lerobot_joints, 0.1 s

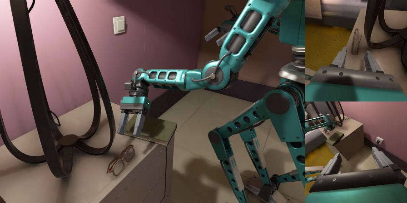R joints 12 28 -21 110 -110 64 -43, 437 -68 273, 29 80 -53, 94 -35 -1, 94. L joints 12 15 9 63 -34 -98 -84, 307 515 73, -46 63 -63, 88 42 -23, 55. Torso joints 98. Camera -177 791 503, 68 -54 -49, -62 -79 0
{"right_j1.pos": 11.5, "right_j2.pos": 27.9, "right_j3.pos": -20.6, "right_j4.pos": 110.5, "right_j5.pos": -109.7, "right_j6.pos": 64.4, "right_j7.pos": -42.8, "right_grip.pos": 100, "left_j1.pos": 12.1, "left_j2.pos": 14.9, "left_j3.pos": 9.2, "left_j4.pos": 63.1, "left_j5.pos": -34.5, "left_j6.pos": -98.5, "left_j7.pos": -84.0, "left_grip.pos": 59, "t1.pos": 97.8}

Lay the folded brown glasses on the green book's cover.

{"right_j1.pos": 11.5, "right_j2.pos": 27.9, "right_j3.pos": -20.6, "right_j4.pos": 110.5, "right_j5.pos": -109.7, "right_j6.pos": 64.5, "right_j7.pos": -42.8, "right_grip.pos": 100, "left_j1.pos": 11.8, "left_j2.pos": 15.9, "left_j3.pos": 9.6, "left_j4.pos": 59.9, "left_j5.pos": -33.7, "left_j6.pos": -94.9, "left_j7.pos": -83.1, "left_grip.pos": 54, "t1.pos": 97.8}
